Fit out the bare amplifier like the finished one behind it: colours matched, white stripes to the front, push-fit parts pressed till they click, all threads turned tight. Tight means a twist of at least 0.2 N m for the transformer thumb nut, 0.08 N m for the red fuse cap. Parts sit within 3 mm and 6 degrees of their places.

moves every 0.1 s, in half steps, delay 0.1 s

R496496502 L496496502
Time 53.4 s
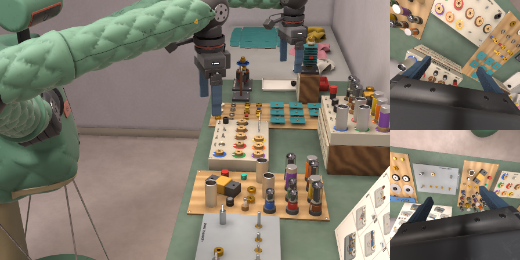C525 R507615529500600500480500598110e401576461 L573629638500600500480500598110e483590727

B500497495
B501491481
R497498498 B502482463
B503475448
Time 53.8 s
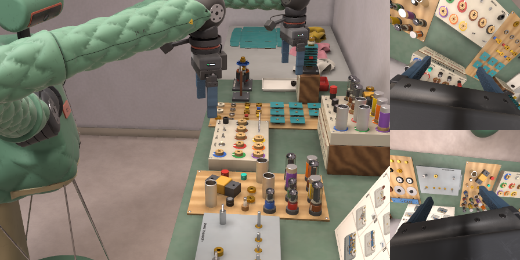C525 R502615519500600500485500599110e393577455 L573629625500600499485501599110e488590716

B503470438
B503468435
B502470439
L498494513 B502476451
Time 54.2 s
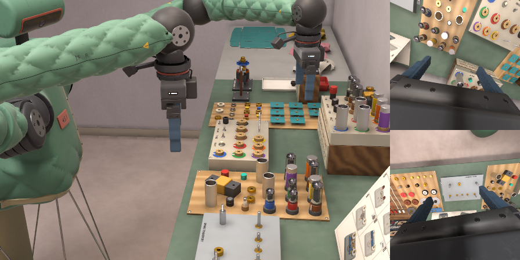C525 R483616481500600501502499600110e365576440 L571629573500600501502499600110e504590681

B502484466
R500494510
hold
hold
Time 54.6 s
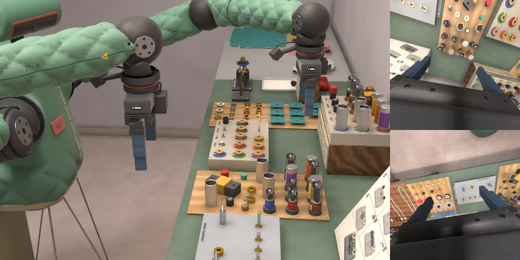C525 R476615471500600500508500600110e355575436 L569629559500600500508500600110e508591669

hold
hold
hold
hold
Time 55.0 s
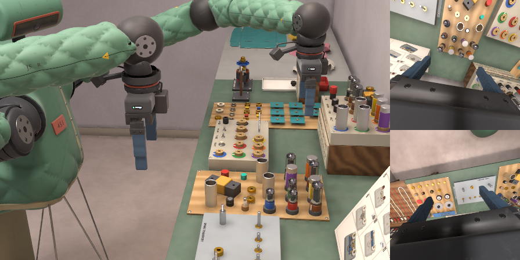C525 R475615470500600500508500600110e354576436 L569629557500600500508500600110e508590668

hold
hold
hold
L473516507500506500460
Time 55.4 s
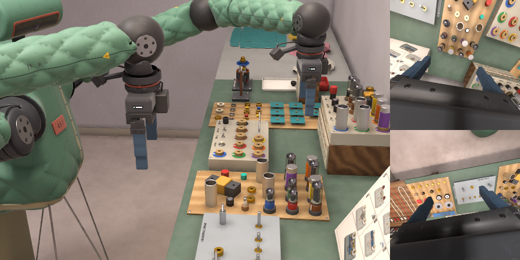C525 R476615471500600500508500600110e355576436 L569629558500600500508500600110e507591669

L449538513501514498460
L429556520501520498460
L419562523500522500460
L414566524499524502477
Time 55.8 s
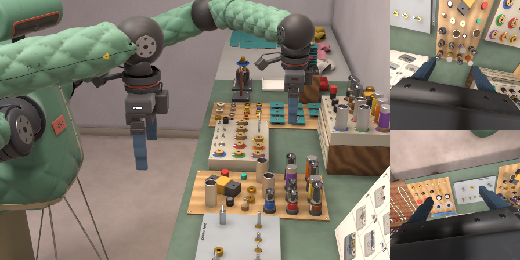C525 R475615471500600500508500600110e355576436 L557640561501600500520499598068e509594679

L414568524499524502500e509530539
L415568523499524502500
L413570521500524500500
L413570521500524500500
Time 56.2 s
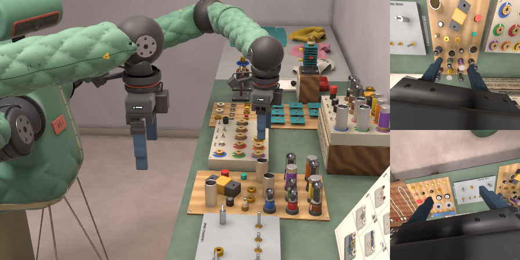C525 R475615471500600500508500600110e355576436 L539654565501600500536500593063e510599689

L418572522502524501500
L423574521500522503500e509538519
L426580521499520502500
L436582518499518502500
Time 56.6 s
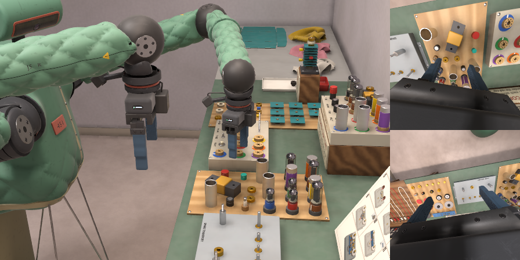C525 R476615471500600500508500600110e355576436 L523670569500600500550500586063e511606695

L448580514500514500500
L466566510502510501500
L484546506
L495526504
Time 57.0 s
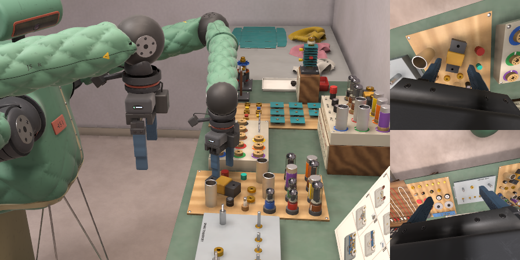C525 R476615471500600500508500600110e355576436 L516685571500600501557500582063e513613696

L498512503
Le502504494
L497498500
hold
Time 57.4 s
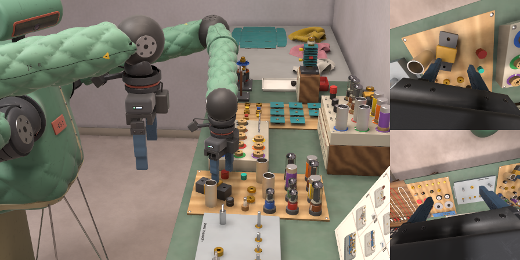C525 R475615471500600500508500600110e355576436 L516686571500600501557500582063e513614696

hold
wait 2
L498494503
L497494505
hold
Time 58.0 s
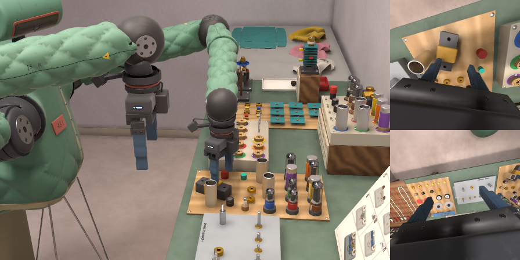C525 R476615471500600500508500600110e355576436 L516686571500600501557500582063e513614696

hold
hold
L488474496498500499490
L477452491498498499500
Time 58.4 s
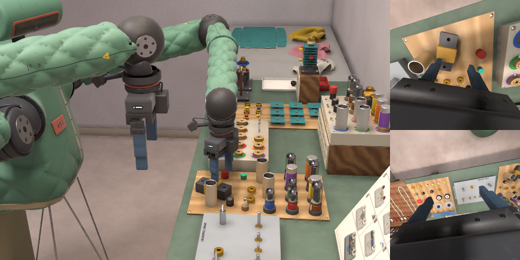C525 R476615471500600500508500600110e355576436 L515685571500600500557500582063e513613696

L470440486
L469450488500498500500e496472478
L477472491500498500500e498482482
L486498495500498500500e503504485
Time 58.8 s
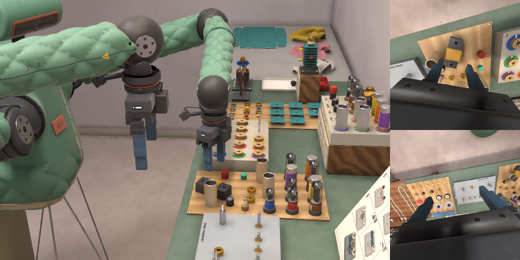C525 R475615471500600500508500600110e355576436 L510675568501600500556500583053e511607694

L496512499e505516489
L499508502
L499502502
hold
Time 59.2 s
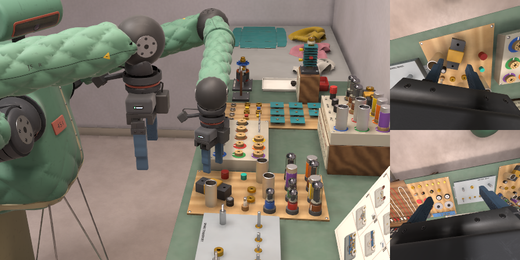C525 R476615471500600500508500600110e355576436 L509678568500600500555500583053e512608693

hold
hold
L498524503
L498552503
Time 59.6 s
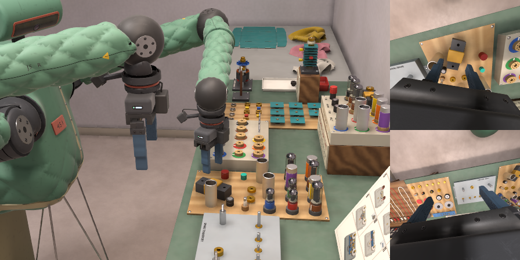C525 R475615471500600500508500600110e355576436 L509679568500600500555500583053e512609693

L498574503
L499576502
L497560500e509536484
L499538502e505522489
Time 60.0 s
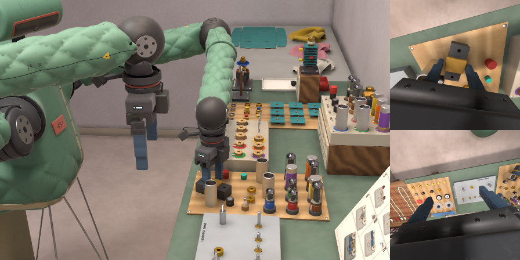C525 R476615471500600500508500600110e355576436 L509695568500600500555500583053e514617692

L499514502
L498504503
hold
hold
L499496502500500500460
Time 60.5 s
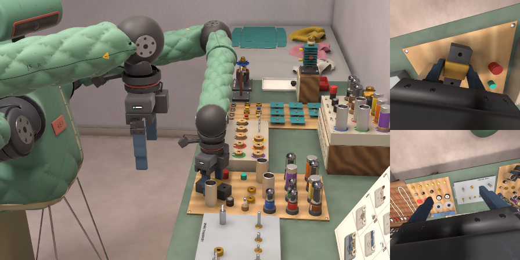C525 R475615471500600500508500600110e355576436 L509697568500600500555500583053e514618692

L499496502500500500460
L499496502500500500460
L498498503500500500490
L498494503500500500490
L501474508500496500490
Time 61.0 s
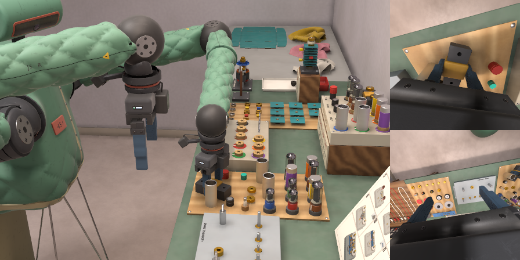C525 R475615471500600500508500600110e355576436 L509697568500600500555500583048e514618692

L506452519500490500500
L516440536498478499500
L522442552498468499500
L529450563500460500500
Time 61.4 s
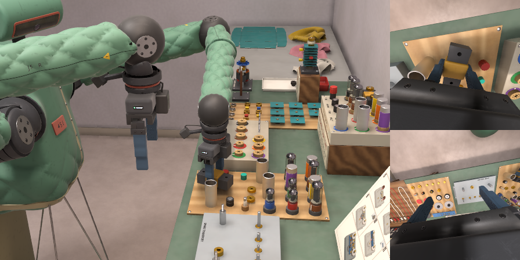C525 R476615471500600500508500600110e355576436 L512688574500600500543500590048e512613700

L527462561500460500500e486482551
L527470561500460500500e485484548
L529472560500462500500e484484550
L527472561500462500500
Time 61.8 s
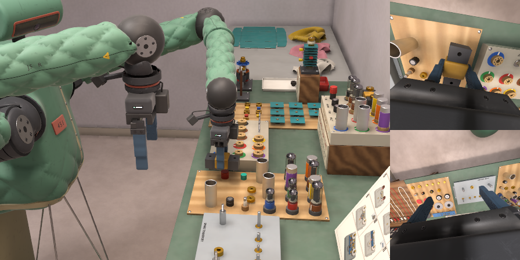C525 R476615471500600500508500600110e355576436 L518683587500600500515500599048e508609712

L527476561500462500500
L529476563500460500500
L529476563500460500500
L529476563500460500500
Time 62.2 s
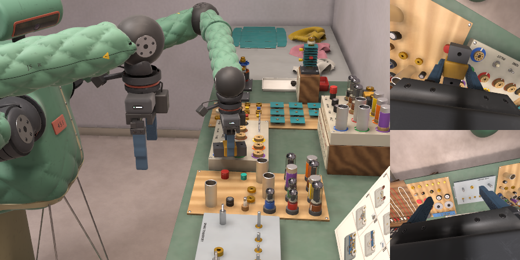C525 R476615471500600500508500600110e355576436 L524679599500600500487500599048e504608723

L527478561501462498500e481492540
L529478563501460498500e479490544
L527476561500460500500e479492539
L527474561500460500500e479496539
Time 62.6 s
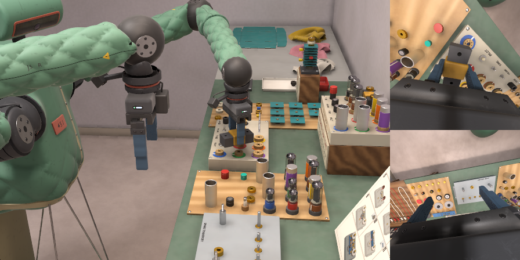C525 R476615471500600500508500600110e355577436 L530676612500600500460500592048e499606733

L527476561500462500500e479498539
L527478561500462500500e480496535
L527478561498462499500e479498536
L527476561500460497500e478496534
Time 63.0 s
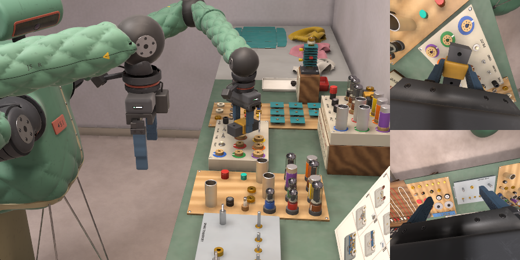C525 R476615471500600500508500600110e355576435 L536673624500600500437500577048e493605742

L529476563500460500500e479498532
L527478561500462500500e480496528
L527480561500462500500
L527480561500462500500
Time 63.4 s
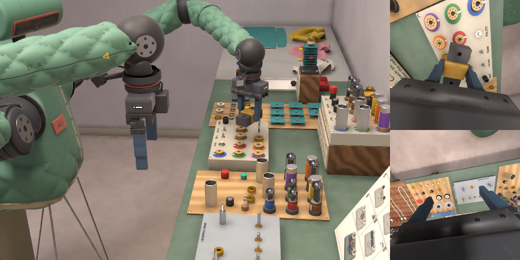C525 R476615471500600500508500600110e355577435 L542670637500600500418500557048e488604750

L527480561500462500500
L528484564500460500500
L526488560501462498500e485502521
L527496559501462498500e486504520
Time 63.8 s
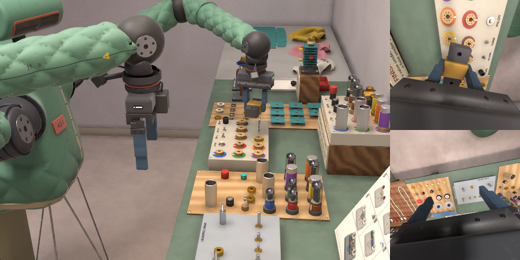C525 R476615471500600500508500600110e355577435 L548668649500600500405500532048e483605757

L525504555500464500500e488506516
L516516539500476500500e496512509
L509520521500488500500e503514502
L501518508500496500500e508512496
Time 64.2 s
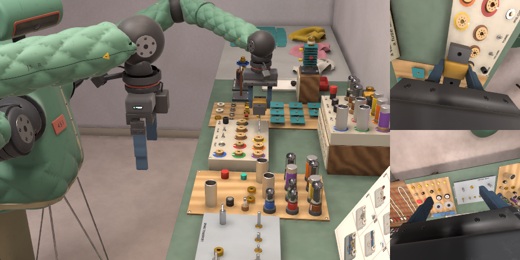C525 R476615471500600500508500600110e355577435 L552672657500600500401500514048e480606761

L498508503e506506495
hold
L497494500
hold
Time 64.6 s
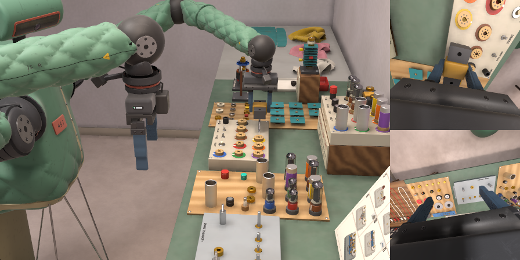C525 R476615471500600500508500600110e355577435 L552675657500600500401500513048e480607761

hold
L499496502
L497500500
L497500500
hold
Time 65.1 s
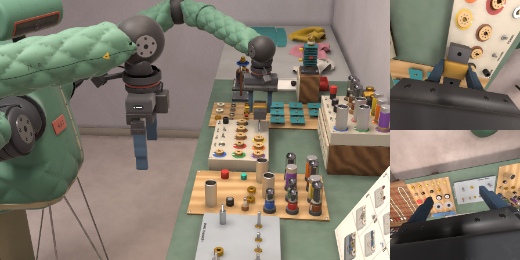C525 R476615471500600500508500600110e355577435 L552676657500600500401500513048e481607761

hold
hold
L499494502
L499496502
L497502500
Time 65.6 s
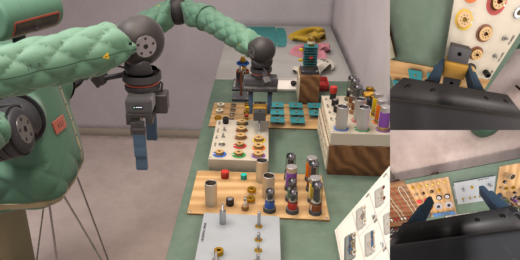C525 R476615471500600500508500600110e355577435 L552676657500600500401500513048e481608761

L497506500
L498506503
L499506502
hold
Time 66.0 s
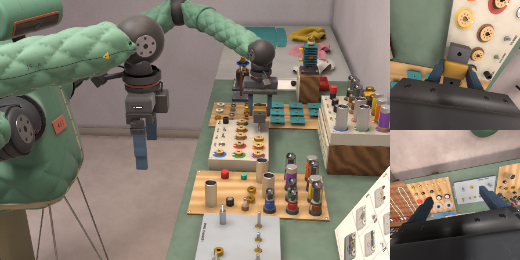C525 R476615471500600500508500600110e355577435 L552679657500600500401500513048e481609761

hold
hold
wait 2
L497514500
L497534500
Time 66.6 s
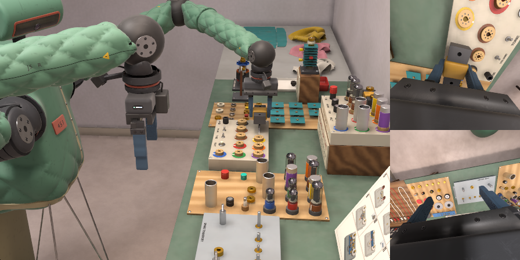C525 R475615471500600500508500600110e355577435 L552680657500600500401500513048e481609761

L499544502
L499534502e510514493
L497516500
hold
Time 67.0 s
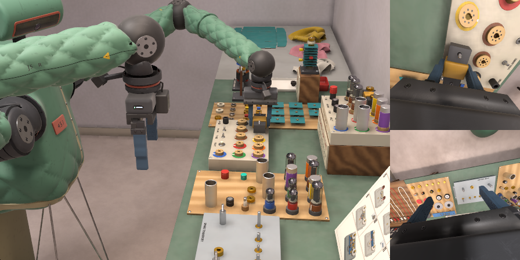C525 R476615471500600500508500600110e355577435 L553688657500600500401500513048e482612760

hold
hold
L499500502500500500512
hold
hold
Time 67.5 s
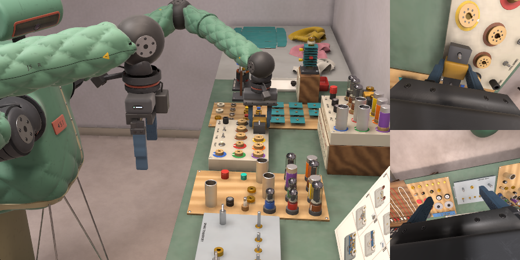C525 R475615471500600500508500600110e355577435 L552688657500600500401500513060e483612760

hold
L498482503
L498452503
L494428491498496499500
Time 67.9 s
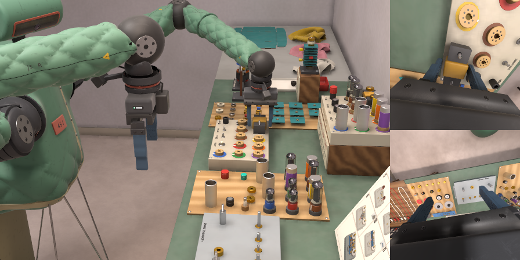C525 R476615471500600500508500600110e355577435 L553685657500600500401500513060e482611761

L491420469500490500500
L486434441500484500500e527462453
L482450411500476500500e539458432
L480470397500470500500
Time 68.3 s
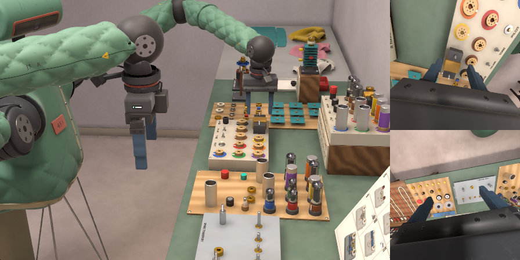C525 R475615471500600500508500600110e355577435 L550671645500600500400500502060e485603753

L478484390500468500500
L477490388500468500500
L476494389500468500500e546480408
L477496388498468499500e544478401
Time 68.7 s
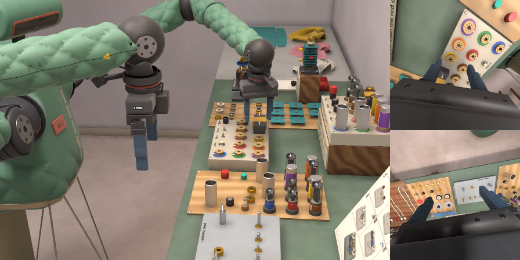C525 R476615471500600500508500600110e355576436 L546670622500600501402500479060e494598736

L477496388498468499500e539480400
L475496384498468499500e539484395
L476496387500468500500e537490394
L476498387498468499500e532490393
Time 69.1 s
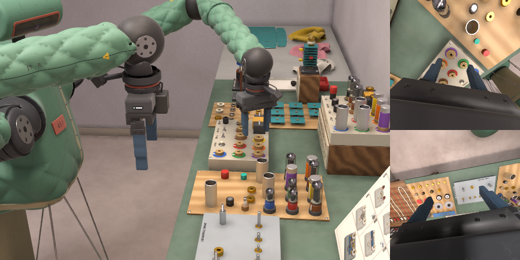C525 R475615471500600500508500600110e355576436 L542669598500600500409500458060e501593717

L477502388498468499500e529492388
L478508390498468499500e526496385
L478518393500468500500e523504389
L482526416498476499500e519512408
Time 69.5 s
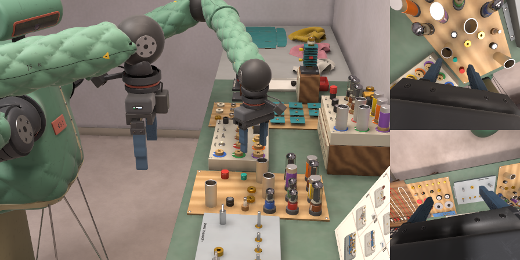C525 R475615471500600500508500600110e355576436 L538672576500600501421500438060e506591696

L488532447498484499500
L494528481
L497518498
L498506503
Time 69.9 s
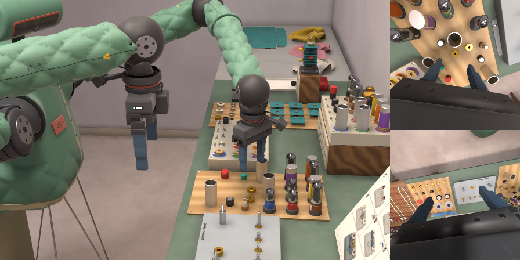C525 R476615471500600500508500600110e355576436 L536678568500600500426500433060e508593689

L499502502
hold
hold
hold
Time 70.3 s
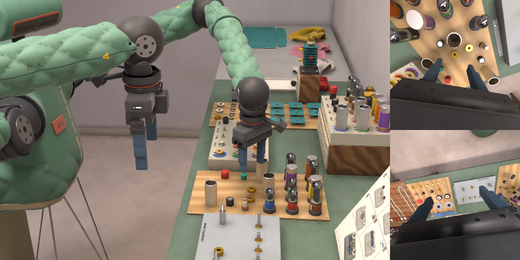C525 R475615471500600500508500600110e355576436 L536678568500600500426500433060e508594688

L499524504500500500476
L499552504
L499574502
L500576500
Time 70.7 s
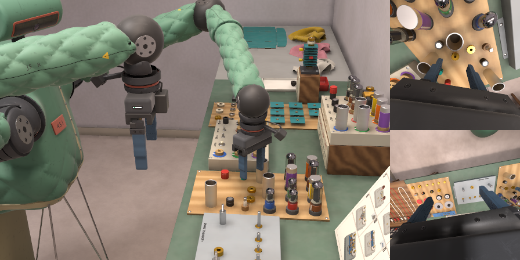C525 R476615471500600500508500600110e355576436 L537687568500600500426500433037e510598687

L497564500
L496538502e509524484
L496516502
hold
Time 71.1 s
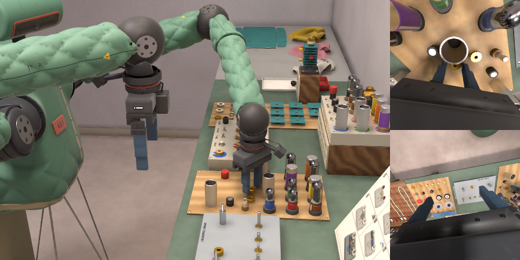C525 R476615471500600500508500600110e355576436 L537697568500600500426500433036e511603686

hold
hold
L499496502500500500464
hold
hold
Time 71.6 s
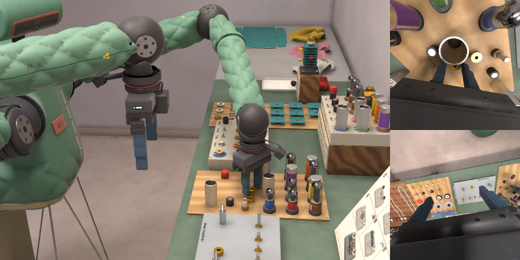C525 R476615471500600500508500600110e355576436 L537697568500600500426500433024e511603686

hold
L499492502
L499464502
L501432506500498500500
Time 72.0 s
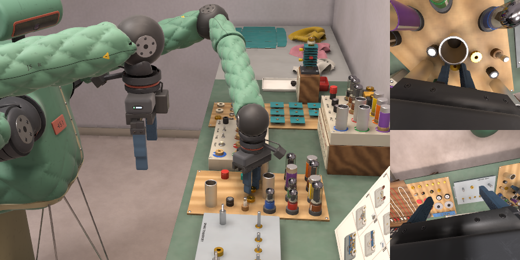C525 R476615471500600500508500600110e355576436 L537695568500600500426500433023e511602686

L502406521500494500500
L504400540500486500500
L510420571500476500500e478462558
L514450594499468502500e478472573
